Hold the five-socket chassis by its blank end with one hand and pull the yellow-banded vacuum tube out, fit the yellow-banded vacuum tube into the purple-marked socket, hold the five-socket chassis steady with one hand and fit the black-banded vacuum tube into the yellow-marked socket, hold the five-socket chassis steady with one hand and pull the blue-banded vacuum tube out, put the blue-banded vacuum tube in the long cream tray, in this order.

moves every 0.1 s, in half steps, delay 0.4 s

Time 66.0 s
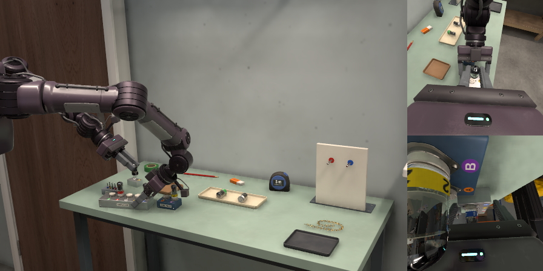C515 R438657627428567519475500403084e447558566 L438628628573564475468500405020e327547674

R496498499499500498460
R496498499500500500460
R496498499500500500490
R497498499500500500490
R497498499500500500490
hold
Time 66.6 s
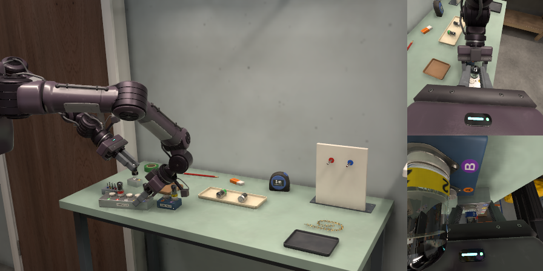C515 R438657627428567518475500403059e447558566 L438628628573564475468500405020e327547674

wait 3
L499504503
L499512504
L499528503
L498542501501502497500
L498548501
L497548499500500500500e506548492
L497538499e504542492
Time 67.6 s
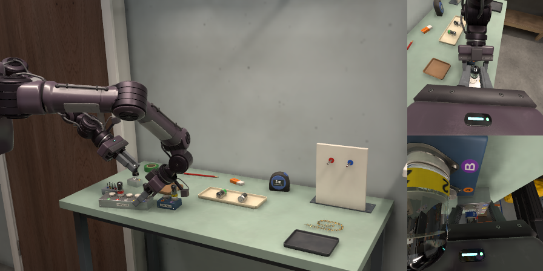C515 R438657627428567518475500403059e447558566 L439629629573564475468500405020e327548674

L496524499e502526495
L496512499
hold
L498500501
L497504499
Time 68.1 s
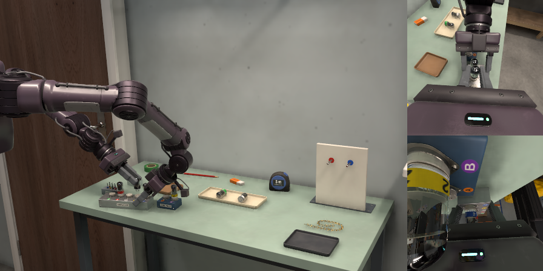C515 R438657627428567518475500403059e447558566 L439641629573564475467500406020e328558672

L496506499
L496506499
L496512499
L496516499501500502500e501520496
Le501522496
